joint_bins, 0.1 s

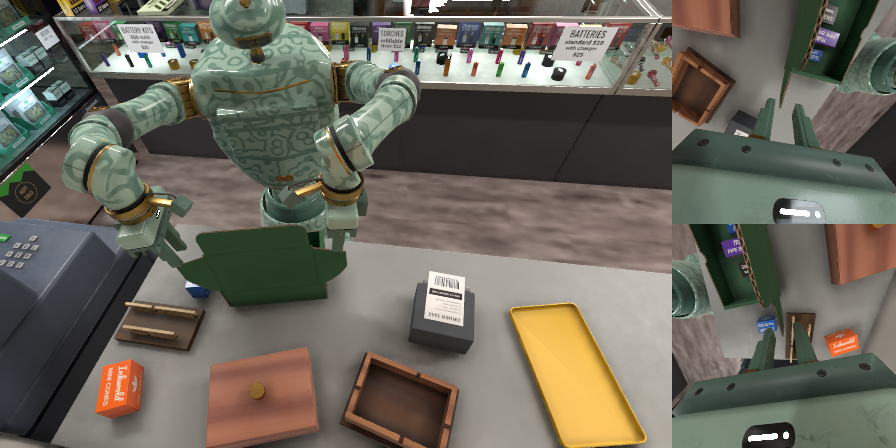R joints 125 13 -89 45 -124 133 -105, 645 -140 1083, 1 9 -100, 100 2 1, 26. L joints 130 17 -102 50 -105 122 -98, 639 156 1075, 0 -11 -99, -100 -1 0, 25. Torso joints 207. Base. Camera 1032 159 1601, -63 0 -78, 7 100 -6

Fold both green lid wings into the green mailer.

128 128 128 128 128 128 128 60 128 127 127 126 128 129 126 59 128 128 128 128
